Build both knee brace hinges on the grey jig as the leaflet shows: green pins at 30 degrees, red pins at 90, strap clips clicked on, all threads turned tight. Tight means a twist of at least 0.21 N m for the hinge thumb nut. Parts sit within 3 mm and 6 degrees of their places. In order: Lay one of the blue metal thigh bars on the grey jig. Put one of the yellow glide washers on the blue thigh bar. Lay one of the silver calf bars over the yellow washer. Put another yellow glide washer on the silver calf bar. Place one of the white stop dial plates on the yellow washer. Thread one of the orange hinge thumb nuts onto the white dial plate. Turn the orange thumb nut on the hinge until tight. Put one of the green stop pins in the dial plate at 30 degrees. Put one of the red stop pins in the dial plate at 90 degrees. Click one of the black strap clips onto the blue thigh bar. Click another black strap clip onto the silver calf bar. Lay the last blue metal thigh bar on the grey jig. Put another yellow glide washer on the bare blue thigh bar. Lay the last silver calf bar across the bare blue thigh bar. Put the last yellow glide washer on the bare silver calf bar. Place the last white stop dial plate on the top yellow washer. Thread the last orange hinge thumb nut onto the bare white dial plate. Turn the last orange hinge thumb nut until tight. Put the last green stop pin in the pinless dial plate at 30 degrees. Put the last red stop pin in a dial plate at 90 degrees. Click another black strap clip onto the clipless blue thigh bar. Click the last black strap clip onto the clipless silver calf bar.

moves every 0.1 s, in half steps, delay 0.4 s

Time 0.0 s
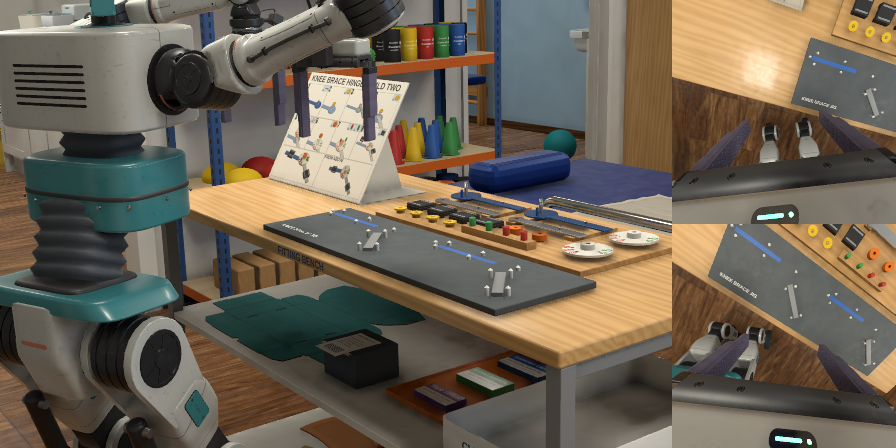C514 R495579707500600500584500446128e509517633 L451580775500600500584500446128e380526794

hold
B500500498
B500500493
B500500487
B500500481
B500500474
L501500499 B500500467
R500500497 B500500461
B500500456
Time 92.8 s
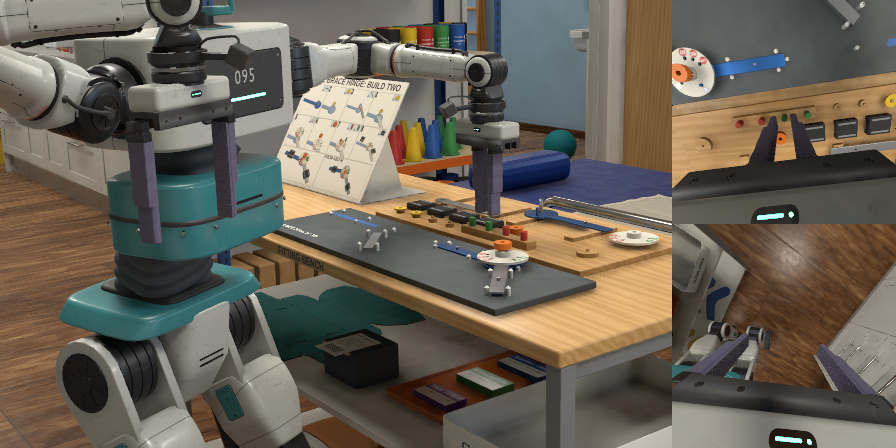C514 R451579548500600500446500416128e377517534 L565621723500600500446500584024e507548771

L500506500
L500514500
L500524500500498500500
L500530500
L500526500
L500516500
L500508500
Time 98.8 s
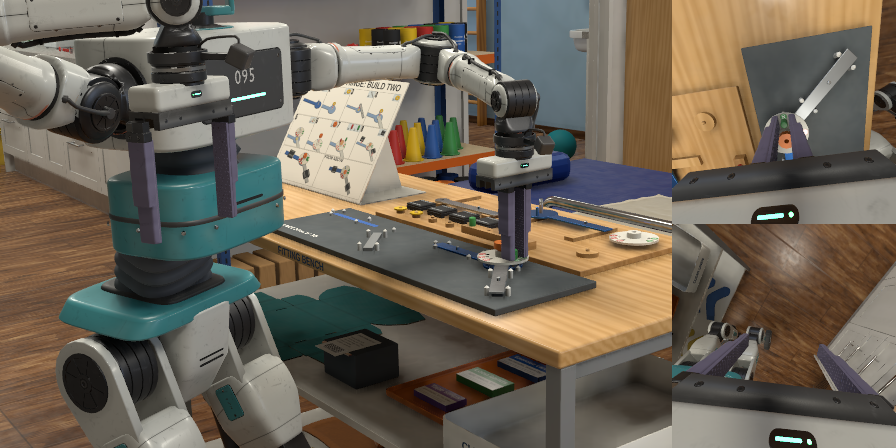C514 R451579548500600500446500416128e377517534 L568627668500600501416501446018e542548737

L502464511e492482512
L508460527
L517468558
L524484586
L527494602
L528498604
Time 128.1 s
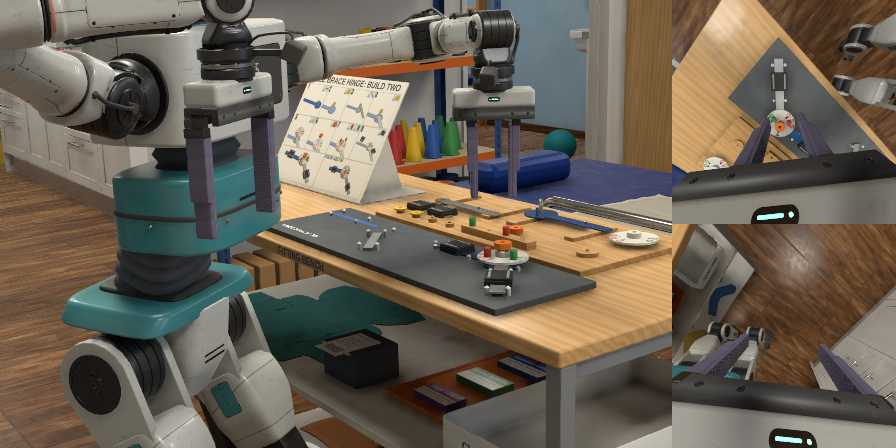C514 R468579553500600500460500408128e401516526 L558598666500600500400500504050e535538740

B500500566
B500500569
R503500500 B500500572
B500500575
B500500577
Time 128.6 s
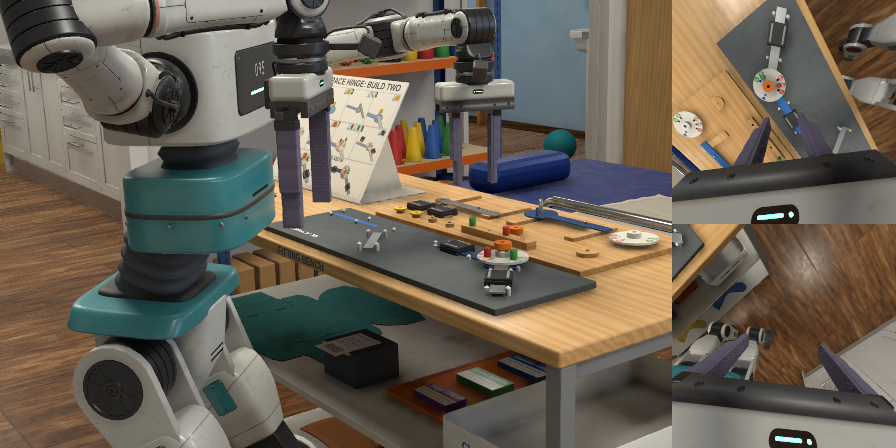C514 R491579565500600500482500402128e432516523 L553598695500600500402500482050e513538762

B500500579
B500500581
B500500583
L499500501 B500500583
B500500583
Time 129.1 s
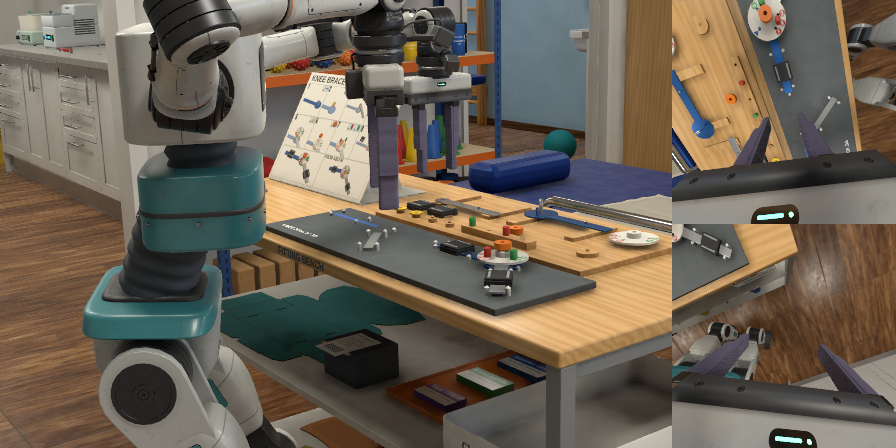C514 R515579586500600500511500401128e471515530 L537598728500600500411500454050e479538781

B500500583
B500500583
B500500582
B500500581
B500500580
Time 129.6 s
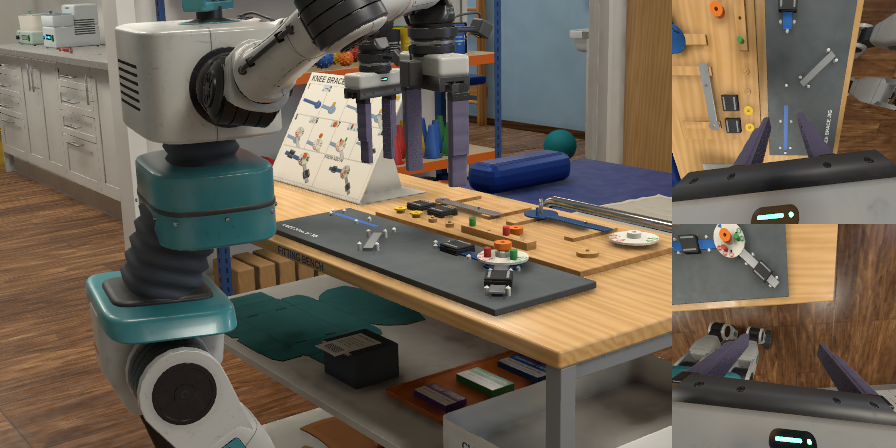C514 R533579617500600500542500409128e509515549 L508598758500600500430500428050e436538790

B500500578
B500500576
B500500574
B500500571
R499500499 L501500499 B500500567
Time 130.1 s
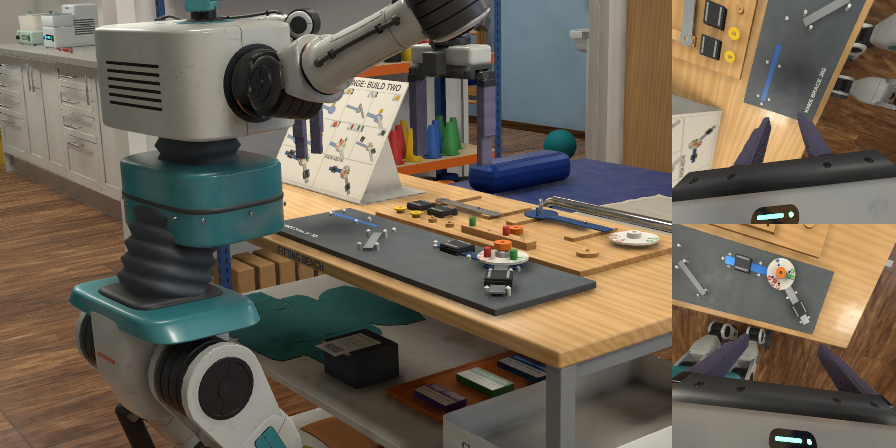C514 R540579651500600500568500427128e539515579 L472598778500600500456500410050e394538786

B500500563
B500500560
B500500556
B500500551
B500500546
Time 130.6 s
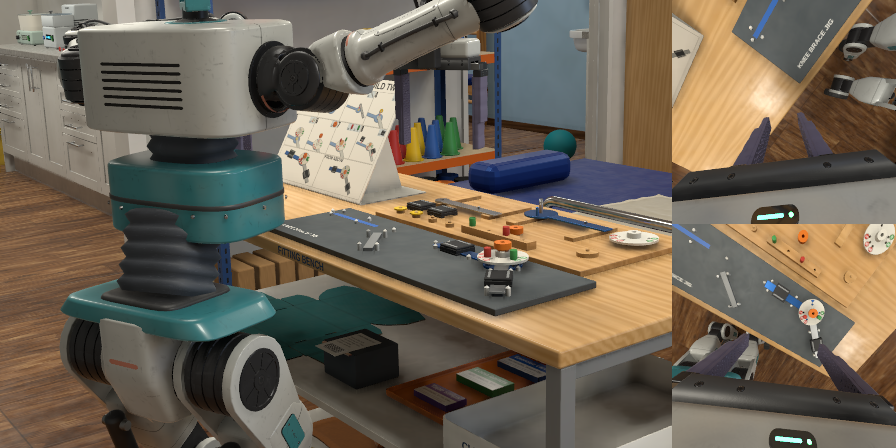C514 R537579681500600500586500448128e555515611 L438598785500600500482500402050e361538771

B500500542
B500500537
R501500499 L501500501 B500500532
B500500527
B500500521
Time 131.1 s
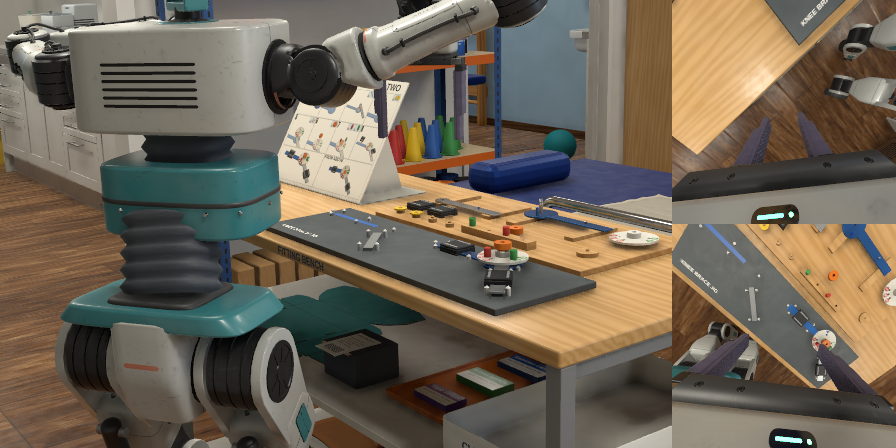C514 R530579702500600500594500467128e562515636 L412598783500600500503500400050e340538756

B500500515
L501500499 B500500510
hold
hold
hold
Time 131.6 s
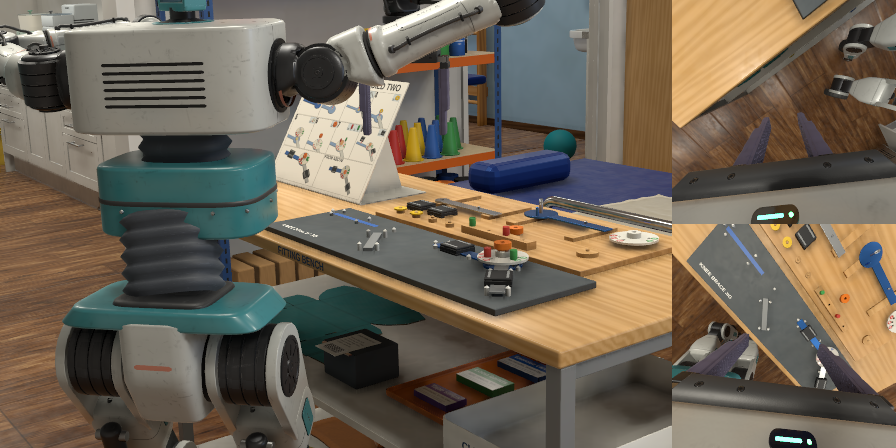C514 R525579712500600500597500477128e564516648 L399598781500600500513500401050e331538747

hold
hold
hold
R504500502500506500500
R507498505501512501500
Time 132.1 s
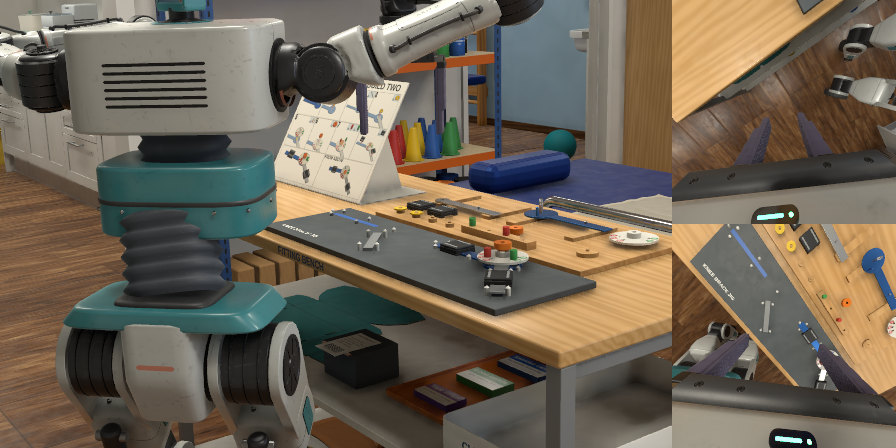C514 R525579713500600500598500478128e564516649 L397598780500600500515500401050e331538746

R510498505503518503500
R514498506501524504500
R516498509501530504500e500504492
R519498512503536506500e499502487
R525498513504542507500e502512485
R528500513502548509500e505518485
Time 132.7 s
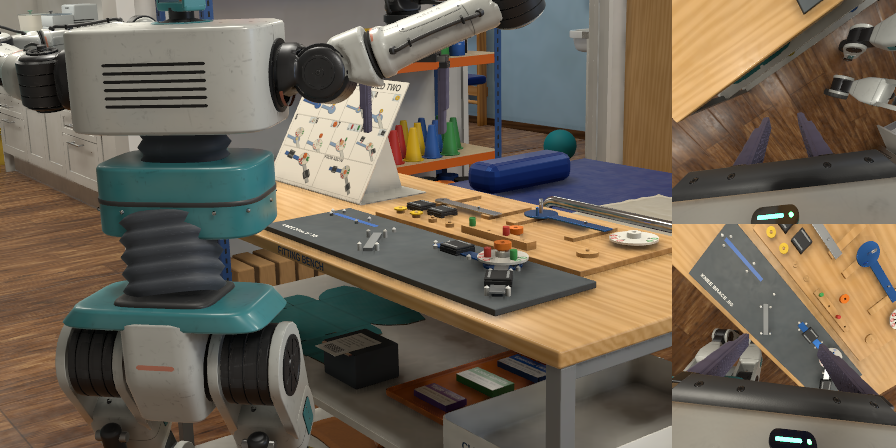C514 R527578714498600501594502465128e564518648 L397598780500600500515500401050e331538746

R530500513501554510500e504518486
R535502515501558510500e504520486
R537504515501562513500e505524485
R540506515499568514500e505526488
R540508515496572517500e505528490
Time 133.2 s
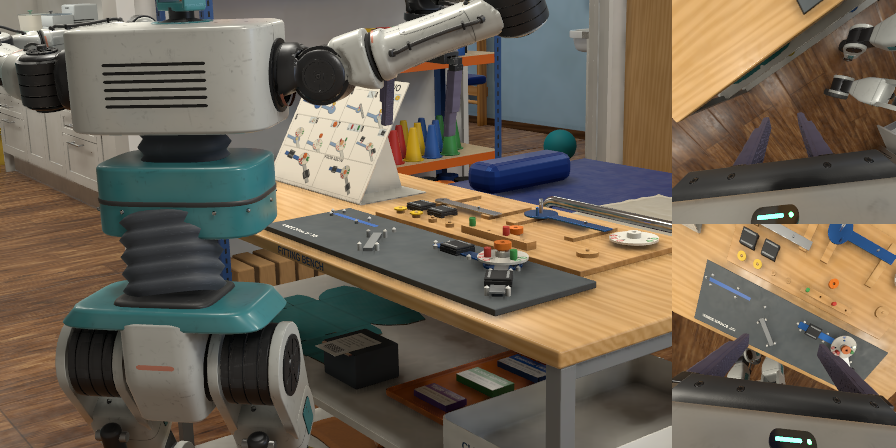C514 R533578718492600505574509433128e565520645 L397598780500600500515500401050e331538746

R542512514495574518500e505530490
R543516515493576519500e505530493
R543520515492578521500e504532496
R543526515487580522500e506536500
R542530516485580522500e505534503
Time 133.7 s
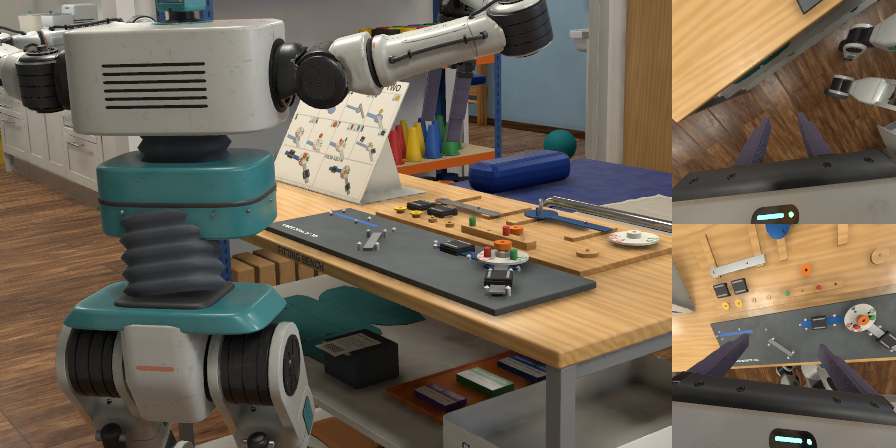C514 R545580722482598512509514401128e566529641 L397598780500600500515500401050e331538746

R539534516483582523500e507534507
R537536518482582525500e506534513
R534538520479582524500
R531542520475580526500
R529544520473580524500e504534526
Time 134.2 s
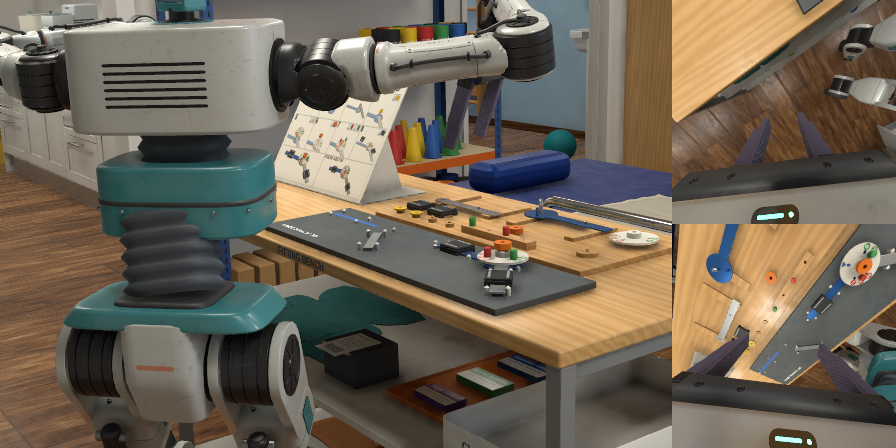C514 R556587726472594518435495424128e568539641 L397598780500600500515500401050e331538746

R526546520471578521500e503522527 Le501496499
R523544522469578520500e504518531
R523542525468576518500e504516534
R521542524467574517500e502510536
R522538521465572512500e501508537
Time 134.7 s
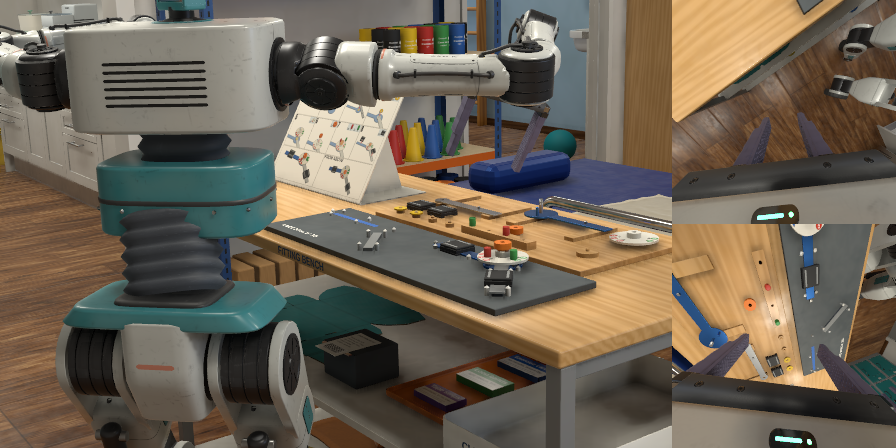C514 R565599732464591519407465494128e569548647 L397598780500600500515500401050e331537746

R522536521465572509500e499510538
R523532522466570507500e498504540
R526528520467568502500e499494541
R527520518469568501500e497494535
R529514517472566498500e497494535
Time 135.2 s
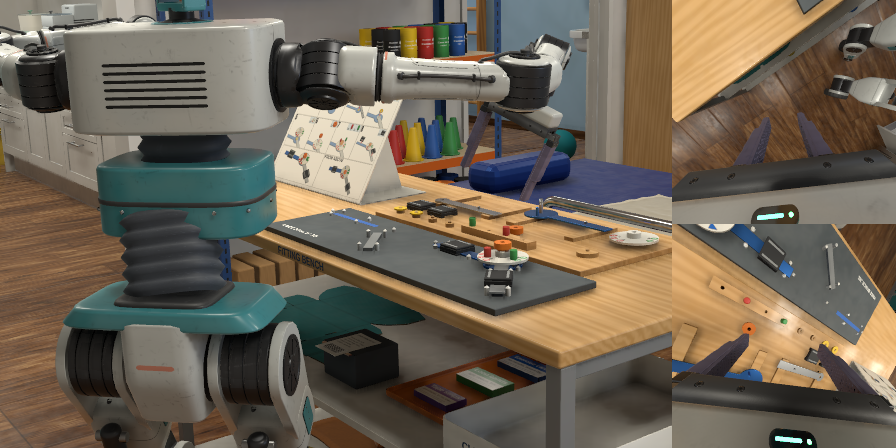C514 R571610739463592516435463567128e569552658 L397598780500600500515500401050e331538746

R533510516473562494500e497484535
R535504515475562493500e497480535
R538498512478560493500e494480529
R538494509481556490500e495484531
R539490508484554488500e494482527 Le500502500
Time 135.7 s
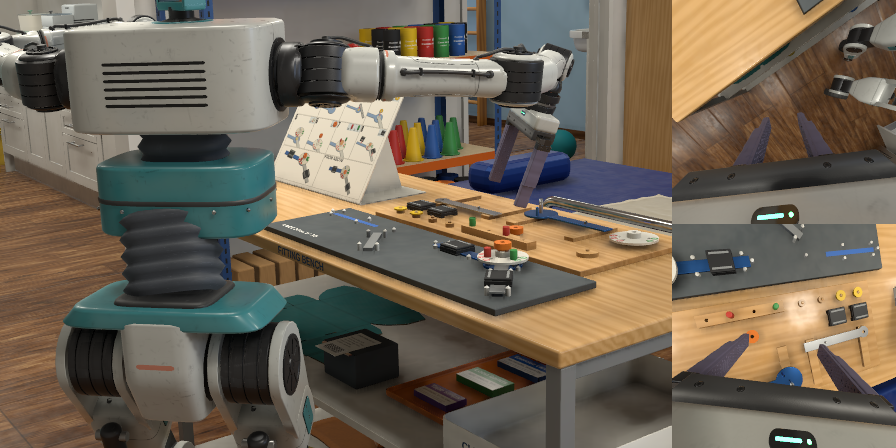C514 R579616744471595509491488599128e568550669 L397598780500600500515500401050e331538746

R541486506486552488500e494480524 Le500502500
R539482505488548487500e493476522
R538480503489544488500e492478518
R535478503492540488500e493480517
R533478500493536490500e494484511
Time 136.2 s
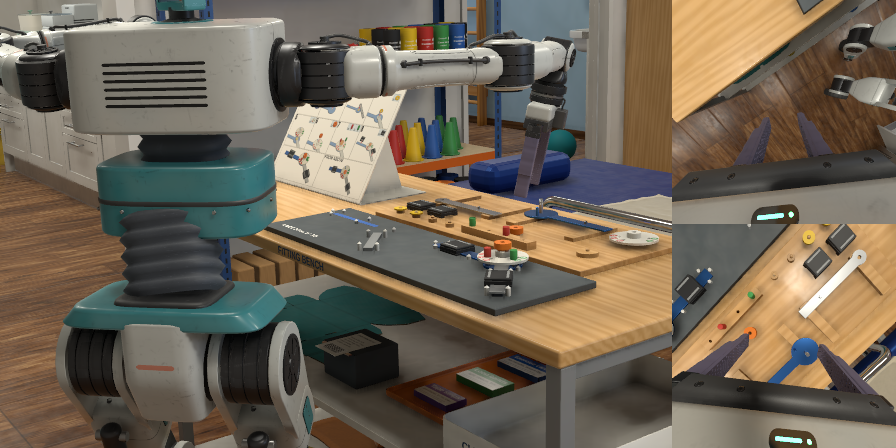C514 R590613746483598504544504590128e566544677 L397598780500600500515500401050e331538746

R530478500496532490500e497484511
R527482500496528490500e495484510
R521484500498522491500
R516486499497516494500
R513490499499512496500
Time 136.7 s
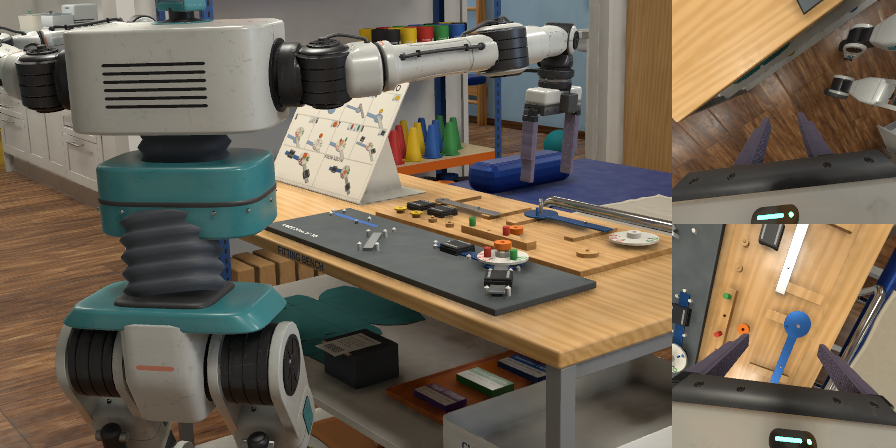C514 R599608747494600501575503567128e565539681 L397598780500600500515500401050e331538746

R508494500500506497500
hold
hold
R499500501500500500500
hold
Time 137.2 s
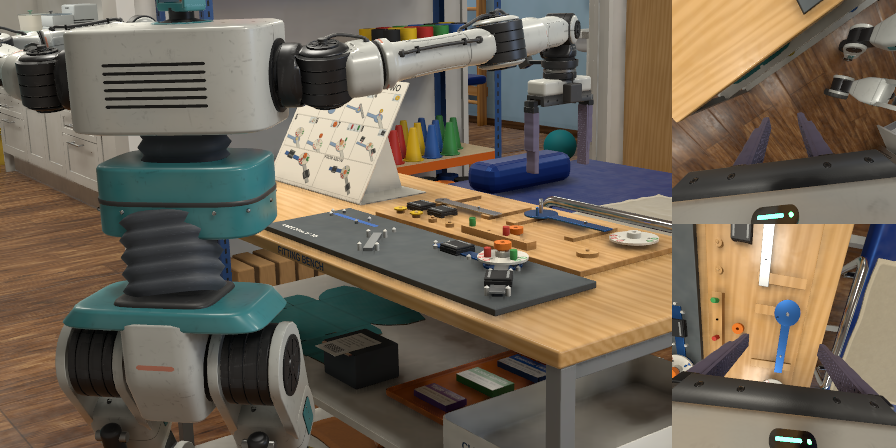C514 R604604747500600500584500555128e564537683 L397598780500600500515500401050e331538746

R500500500500500500460
R500506500500500500460
R499514499500500500460
R499530499500500500460
R500546500500500500460
R500554500500500500460
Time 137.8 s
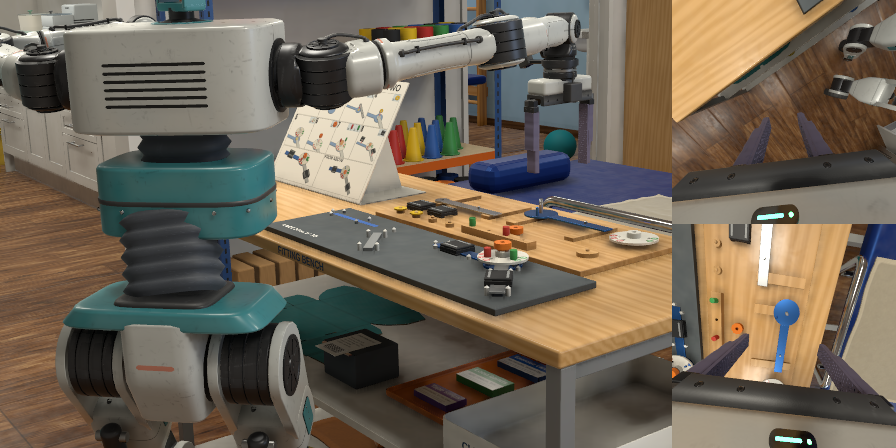C514 R604604747500600500584500555128e564537683 L397598780500600500515500401050e331538746

R500554500500500500460
R500542500500500500480
R500526500
R500510500
hold
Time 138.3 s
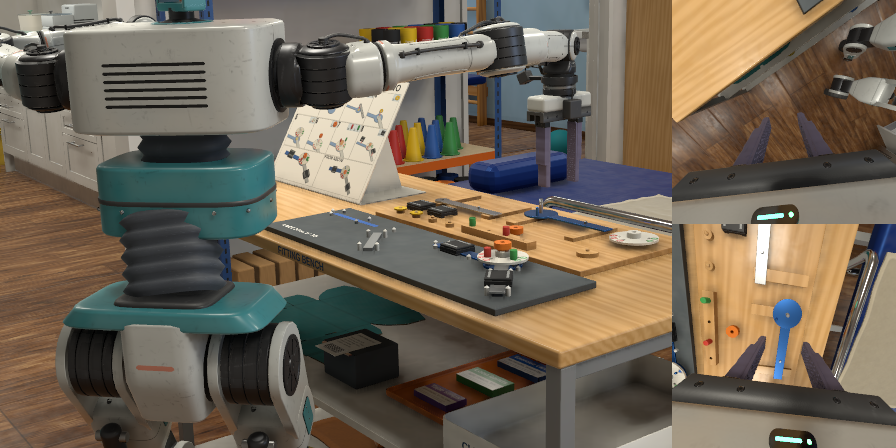C514 R603615747500600500584500555045e564542683 L397598780500600500515500401050e331538746

R500500500
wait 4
R501510501
R500522503
R500534503
R499540501
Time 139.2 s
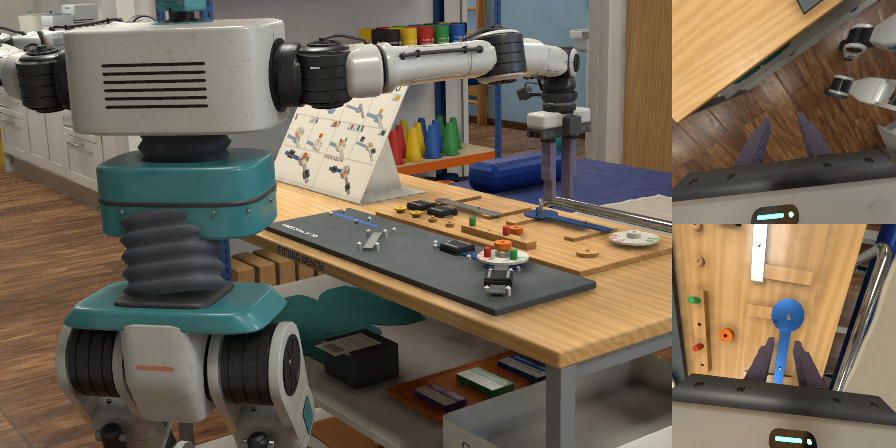C514 R603620747500600500584500555036e564543683 L397598780500600500515500401050e331538746

R500536500
R500524500
R500512500
hold
hold
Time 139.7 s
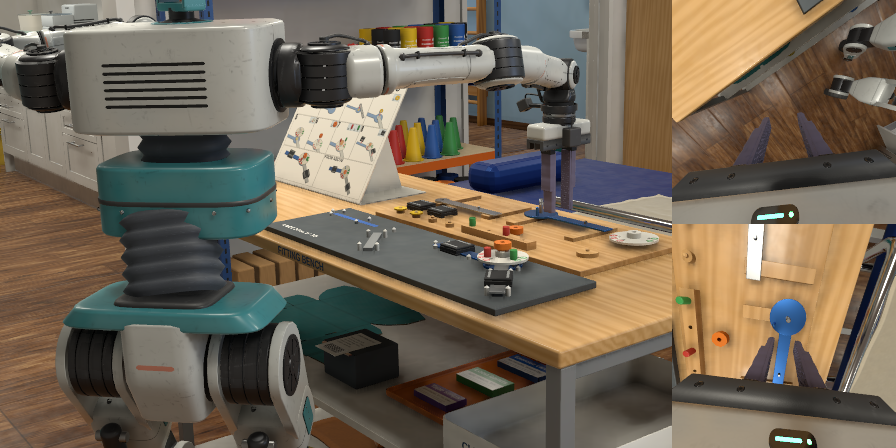C514 R603628747500600500584500555036e564547685 L397598780500600500515500401050e331538746

R500498500500500500464
hold
R500500500
hold
hold
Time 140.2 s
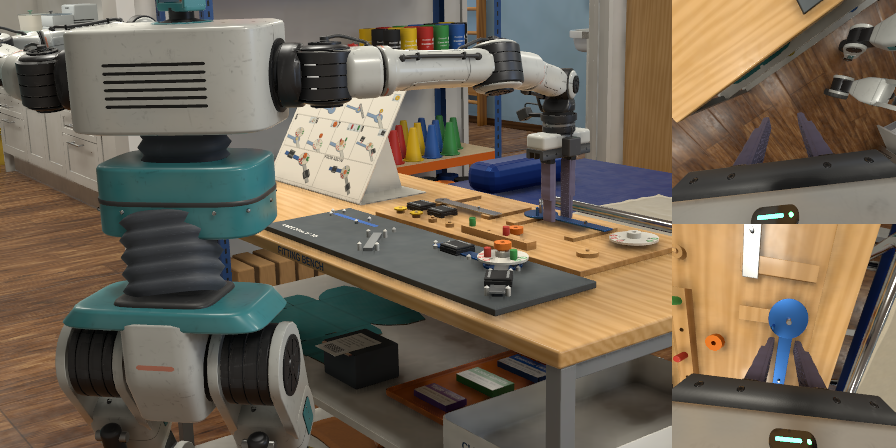C514 R603630747500600500584500555036e563547685 L397598780500600500515500401050e331538746

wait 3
R500488500
R500474500
R499454501500498500500
R493442501500494500500
R474452504500476500500e505472482
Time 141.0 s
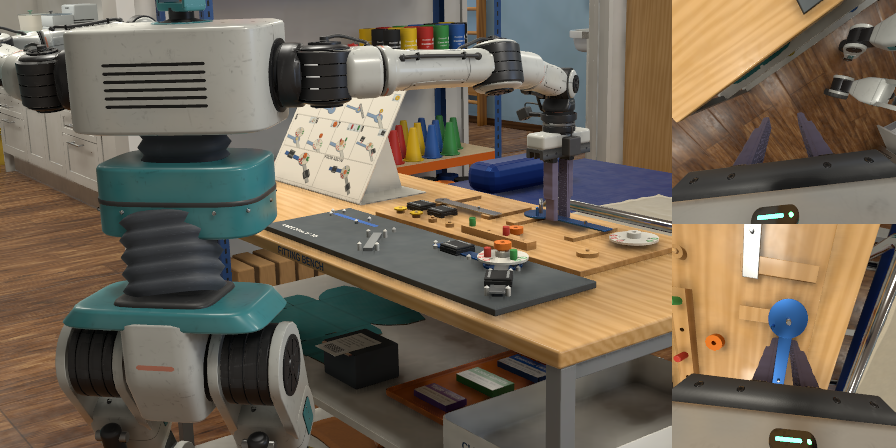C514 R603630747500600500584500555023e564547685 L397598780500600500515500401050e331538746

R454470506500456500500e508478479
R434486508499438501500e507488478
R420496510499424501500e505492479
R416498511500418500500
R416498511501418501500
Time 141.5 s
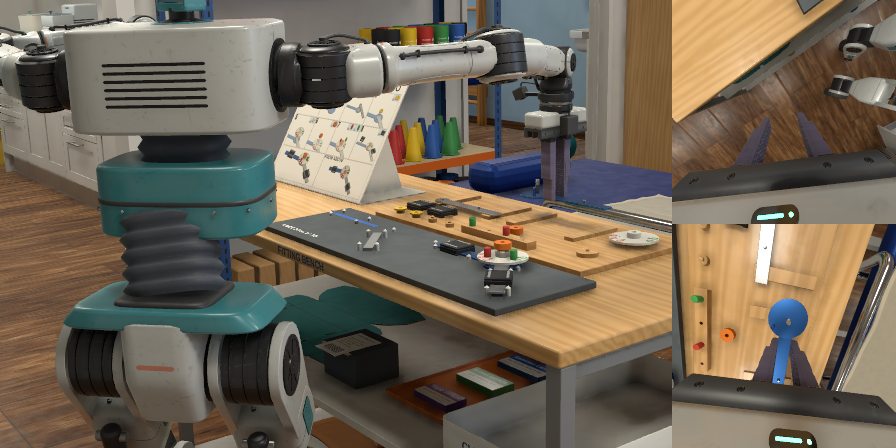C514 R599618748500600500576500565023e565541681 L397598780500600500515500401050e331538746

R413500511500420503500
R413500511499418501500
R413500511499418501500
R413500511500418503500
R414500512500418503500
